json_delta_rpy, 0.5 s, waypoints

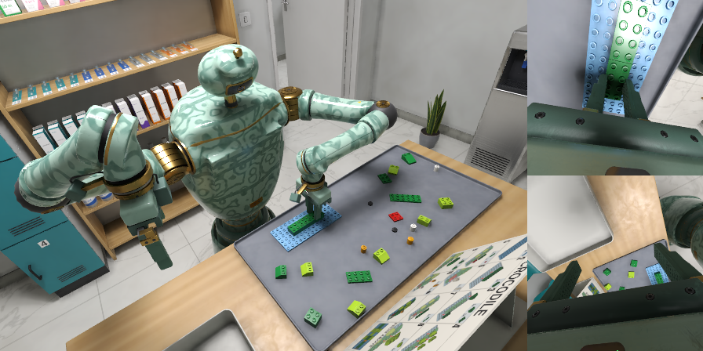R 440 -365 1152, -1 -1 -100, -96 29 0, 110. L 384 75 842, -1 0 -100, -100 8 1, 25. Base. Camera 855 -390 1542, -66 42 -62, 61 78 -13

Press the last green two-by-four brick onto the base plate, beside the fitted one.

{"right": {"position": {"x": 0.8, "y": -0.8, "z": -0.4}, "rotation": {"roll": 0.0, "pitch": -0.2, "yaw": 0.2}}, "left": {"position": {"x": 0.3, "y": -0.1, "z": 1.4}, "rotation": {"roll": -0.3, "pitch": 0.0, "yaw": 0.1}, "grip": 0.36}}
